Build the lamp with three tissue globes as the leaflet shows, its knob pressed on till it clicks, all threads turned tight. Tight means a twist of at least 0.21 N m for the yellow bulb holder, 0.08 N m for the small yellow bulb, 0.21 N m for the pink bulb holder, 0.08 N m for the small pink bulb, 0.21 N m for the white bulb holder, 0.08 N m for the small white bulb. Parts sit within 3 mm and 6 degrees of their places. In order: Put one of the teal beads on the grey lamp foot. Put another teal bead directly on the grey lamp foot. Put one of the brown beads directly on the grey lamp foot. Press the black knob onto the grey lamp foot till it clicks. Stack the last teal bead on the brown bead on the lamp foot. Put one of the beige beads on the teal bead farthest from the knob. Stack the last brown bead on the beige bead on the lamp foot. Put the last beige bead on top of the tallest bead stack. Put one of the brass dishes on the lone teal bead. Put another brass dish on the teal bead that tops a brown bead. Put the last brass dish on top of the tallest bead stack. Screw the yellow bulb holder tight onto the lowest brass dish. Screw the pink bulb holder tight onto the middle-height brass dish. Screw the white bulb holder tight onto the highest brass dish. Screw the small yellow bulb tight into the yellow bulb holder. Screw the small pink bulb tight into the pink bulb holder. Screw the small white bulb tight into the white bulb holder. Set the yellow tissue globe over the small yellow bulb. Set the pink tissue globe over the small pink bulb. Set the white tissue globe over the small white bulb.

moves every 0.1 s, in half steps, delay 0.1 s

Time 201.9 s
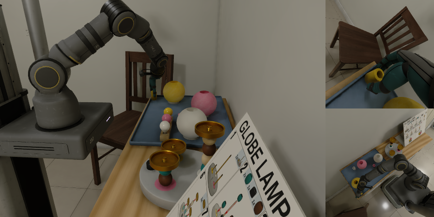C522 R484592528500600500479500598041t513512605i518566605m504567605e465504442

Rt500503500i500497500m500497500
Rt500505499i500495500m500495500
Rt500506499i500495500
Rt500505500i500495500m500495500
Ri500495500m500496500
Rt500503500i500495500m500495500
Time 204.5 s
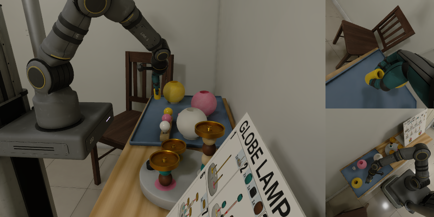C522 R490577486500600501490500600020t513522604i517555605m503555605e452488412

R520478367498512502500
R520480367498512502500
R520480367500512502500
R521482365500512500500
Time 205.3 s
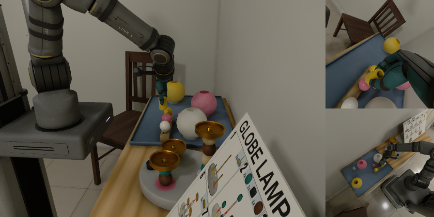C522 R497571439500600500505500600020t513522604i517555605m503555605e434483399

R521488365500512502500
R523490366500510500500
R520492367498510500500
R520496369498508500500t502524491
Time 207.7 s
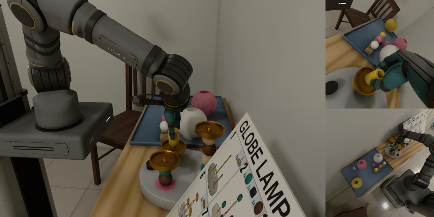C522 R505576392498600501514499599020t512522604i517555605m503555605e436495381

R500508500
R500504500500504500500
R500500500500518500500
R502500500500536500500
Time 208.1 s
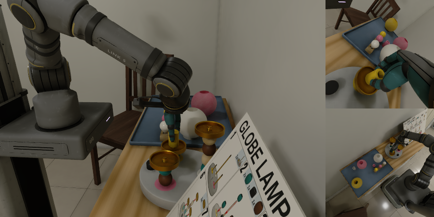C522 R505577392498600501518499598020t511522604i517554605m503555605e436495381

R502500502500560500500
R502500502500576500500
R502500502500588500500
R502500500500590500500
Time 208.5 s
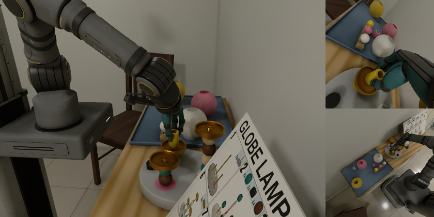C522 R505577392499600502557499582020t511522604i517554605m503555605e430489386

R502500500500592500500t504524492i500485495
R502500500500592500500
R502500500500592500500
R502500500500590500500
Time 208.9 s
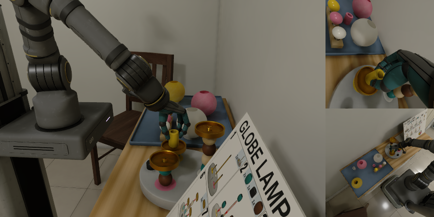C522 R505577392500600502592499538020t511522604i517554605m503555605e424481397

R502500500500582500500
R502500500500570500500
R500500498500546500500
Rt505523492
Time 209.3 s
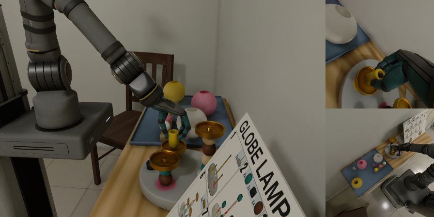C522 R505577393501600502600499497020t511522604i517554605m503555605e424478406

hold
hold
R500500500t504518495i500488496m501494498
Rt501506499i500496499m500498499
Rt500499500i500501500m500501500
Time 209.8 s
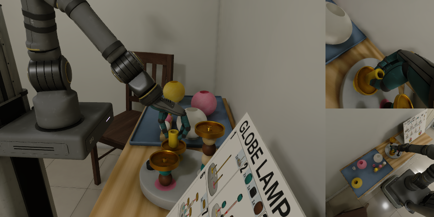C522 R505577392501600502600499492020t512522604i518554605m503555605e424477408

R502500500500496502500i499501500m500501500
R502500500499478506500t500498500i499502500m500502500
R504500500498454514500t500498500i500502500m500502500
R506502503495424524500t500495500i500506500m500506500
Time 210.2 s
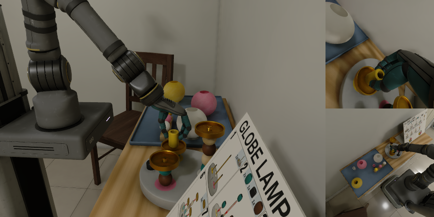C522 R506577393498600502600502504026t511519604i517557606m503558605e425478407

R504504502491402531500t501492500i500508500m500507500
R502504500484388532500t501492500
R500504500478384532500t501496500
R500504502473382527500t501500500
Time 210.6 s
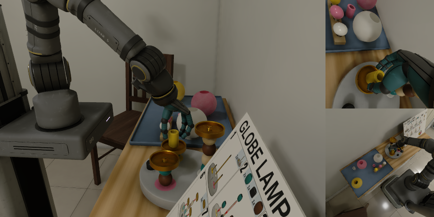C522 R506578393484598490581519555040t512512604i517565606m503565605e431481400

R498504504470382521500
R496502504470384513500t500501500
R494502503477384506500
R494500501486384502500
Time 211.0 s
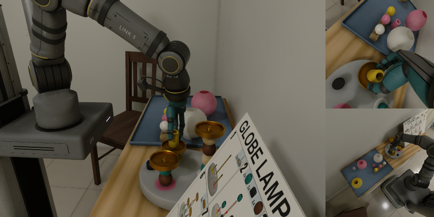C522 R505578392491592461522540589040t513512604i517565606m503565605e439486396

R494500499494382501500
R494498497498382500500
R494500495500384500500e498510480
R495500493500394500500
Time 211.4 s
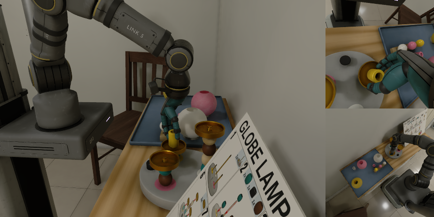C522 R505578392521590462457544579040t513512604i517565606m503565605e441488394

R497500494500408500500
R498500496500440500500
hold
hold
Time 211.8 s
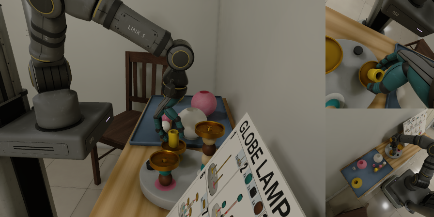C522 R505578392537590477424544548040t513512604i517565606m503565605e440489392

hold
R500500500500500500500
Rt500503500i500497500m501497500
R500498500t500505500i500494500m501495500
Rt500505500m500495500
R498498500t500504500i500494500m500495500
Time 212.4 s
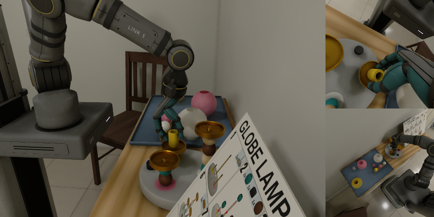C522 R505578392537590477423544547032t513516604i517561606m504561605e440489392

Rt500504500i500499500m500495500
R500498500t500499500m500495500
Rt500500499i500498500m500499500
Rt501510498i500492498m500497499
Rt501518496i500487497m500495498
Rt501518496
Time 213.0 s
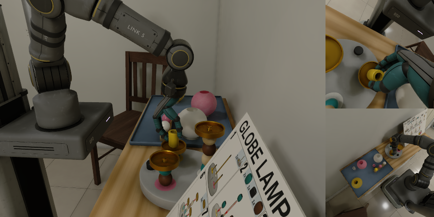C522 R505578392537590477423543547026t513519604i518558605m503558606e440489392

R500500500500504500500i500488497m500493497
R502500502500526500500
R504500502500554500500t501517495i499488496
R506500505498590500500t502520495i499486496m501493498
R508500505498616498500t502522493i499485495m501492497
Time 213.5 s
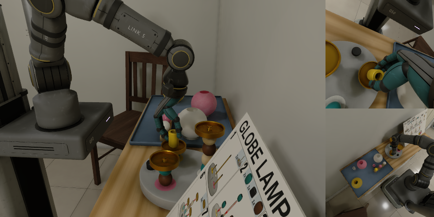C522 R505578392531590470434543562025t512519604i518557605m503557605e440489393

R510500503498630498500t503523493m501491497
R510500501500634498500
R510500499500636500500
R508500497498638500500
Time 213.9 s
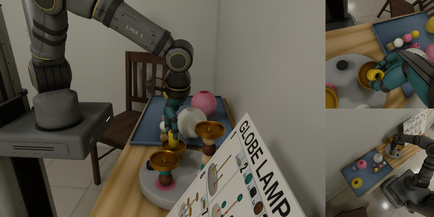C522 R505578392505590457489543590025t512519604i519557605m504557605e440487395

R509500495498638500500
R507500493498636500500
R505500492498636500500
R503500490498636502500
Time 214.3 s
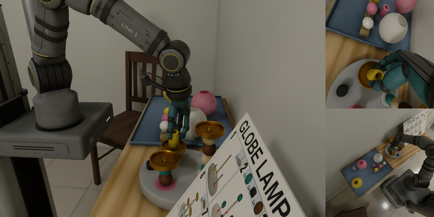C522 R506578392471590468560543567025t513519604i519557605m504557605e440485400

R501500490498636502500
R499500490500636502500
R497500490500636502500
R495500491500638502500
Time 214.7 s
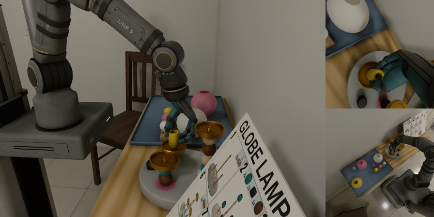C522 R506578392457590500590543500025t513519604i519557605m504558605e439482407

R493500491500638502500
R493500493500638502500
R490500495500636502500
R490500497500636502500e507502513
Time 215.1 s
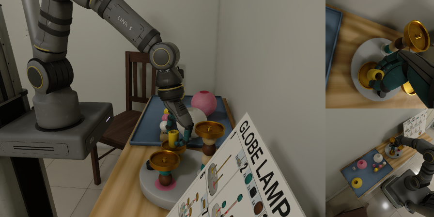C522 R506578391472590533559543432025t513519604i519557605m504558605e439481412

R490500499502636502500
R490500501502638502500
R490500503502638502500
R491500505502638500500
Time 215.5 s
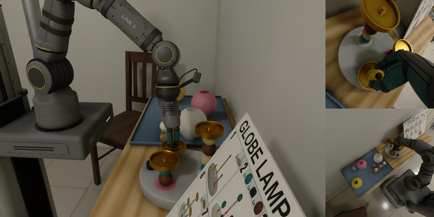C522 R505578391506590543489543411025t513519604i519557605m504558605e440481415

R493500507502638500500
R495500508502634500500t504523493i498484495
R497500508502624500500
R497500508502608498500
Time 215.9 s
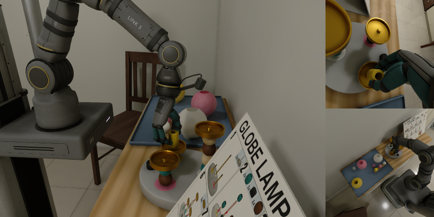C522 R505578392538590520420543457025t513519604i518557605m504557605e444483417

R500500504500572498500
hold
hold
hold
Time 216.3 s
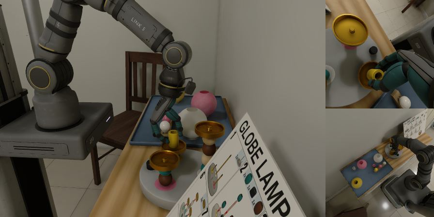C522 R505578392543590503410543492025t514519604i518557605m503557605e446483417

hold
Rt501512497i499492498m500495498
Rt501500500i500499500m500499500
Rt500499500i500501500m500501500
R500500500502496498500t500499500i500501500m500502500
R502500498502474498500t500499500i500502500m500503500
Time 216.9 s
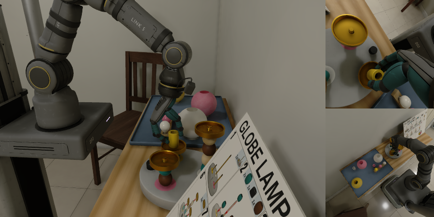C522 R505578392543590503410543492028t514517604i518559606m503557605e445483417

R502500496500446500500t500498500i500502500m500503500
R505500494500412500500t499494500i500507500m500507500
R505500492500386500500t499496500i500507499
R507500493500370500500t499498500i500504500
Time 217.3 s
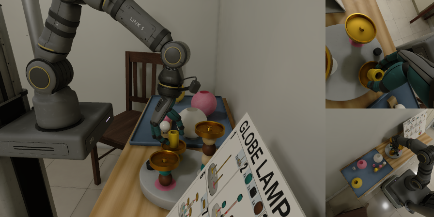C522 R505578392540590516416543467035t514515604i518562606m503562605e445483417

R509498493500364500500
R508498497500362500500i500499500
R510500499500362500500
R510500501500364500500
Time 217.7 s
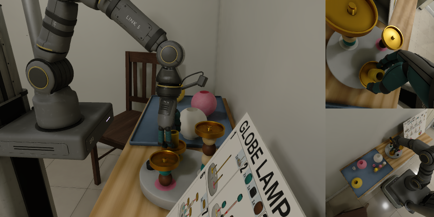C522 R505578392516590541467544416041t513513604i518566605m503566605e442482416

R508500501500364500500
R508498503500364498500
R508498505500362498500
R505500507500362500500e493504469
